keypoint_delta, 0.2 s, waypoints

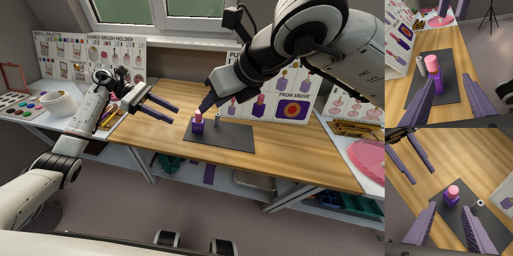R 55 236 315, -28 83 48, 87 0 50, 48. L -74 321 370, 88 42 -21, -23 0 -97, 52. Base. Camera 444, 0 73 69, 100 0 0

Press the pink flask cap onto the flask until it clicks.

R500500500500500499500500500 L501500500499499500500499500 B500500500
